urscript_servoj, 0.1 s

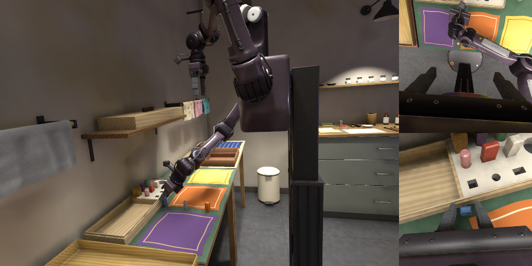R joints 38 8 -85 76 6 -76 -92, 512 54 51, 63 -13 -77, -19 -98 0, 35. L joints 165 19 -111 117 -56 64 -165, 307 21 527, 0 0 -100, 0 -100 0, 110. Torso joints 802. Base. Camera 39 978 519, 28 -95 -17, -96 -27 -7
servoj([0.6654, 0.1366, -1.4877, 1.3338, 0.1033, -1.3190, -1.6025]) # right
rq_move(174) # right
servoj([2.8788, 0.3342, -1.9447, 2.0498, -0.9781, 1.1233, -2.8780]) # left
rq_move(0) # left
set_torso([0.802])
set_base([0.000, 0.000, 0.0000])

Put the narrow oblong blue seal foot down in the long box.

servoj([0.6626, 0.1312, -1.4996, 1.3120, 0.1075, -1.3018, -1.5950]) # right
set_base([0.000, 0.000, 0.0001])
